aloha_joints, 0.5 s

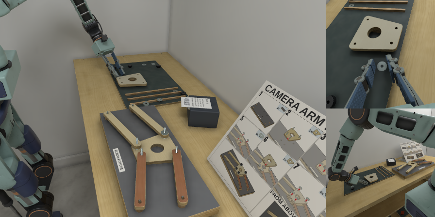R joints -38 62 12 84 -60 68 -34, 513 239 33, 35 -60 -72, -86 -50 -1, 30. Torso joints 440. Base. Camera 302 -897 541, 33 78 -53, 93 -36 5
[-0.672, 1.074, 0.211, 1.468, -1.039, 1.180, -0.589, 0.22, 0.440, 0.000, 0.000, 0.000]

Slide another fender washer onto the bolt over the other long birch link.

[-0.668, 1.077, 0.213, 1.464, -1.034, 1.179, -0.598, 0.17, 0.439, 0.000, 0.000, 0.000]
